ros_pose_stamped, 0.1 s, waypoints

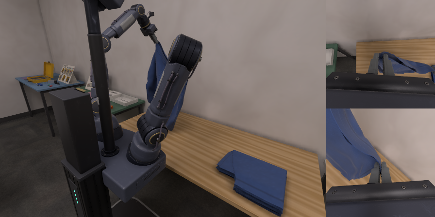R 505 -93 1256, 78 20 -59, 54 -69 48, 4. L 538 191 1458, 66 -8 -75, -14 -99 -2, 10. Base. Camera -385 -612 1458, 73 57 -38, 62 -78 2
right_pose: {position: {x: 0.5049, y: -0.0926, z: 1.2557}, orientation: {x: 0.805, y: 0.383, z: 0.445, w: 0.086}}
right_gripper: {position: 0.0038}
left_pose: {position: {x: 0.5376, y: 0.1906, z: 1.4584}, orientation: {x: 0.933, y: -0.070, z: 0.353, w: 0.017}}
left_gripper: {position: 0.0097}
base: {forward: 0.0000, left: 0.0000, turn_left: 0.000}

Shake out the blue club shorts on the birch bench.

right_pose: {position: {x: 0.5119, y: -0.1006, z: 1.2703}, orientation: {x: 0.792, y: 0.414, z: 0.435, w: 0.110}}
right_gripper: {position: 0.0061}
left_pose: {position: {x: 0.5383, y: 0.1941, z: 1.4560}, orientation: {x: 0.934, y: 0.010, z: 0.356, w: 0.043}}
left_gripper: {position: 0.0059}
base: {forward: -0.0001, left: 0.0000, turn_left: 0.000}
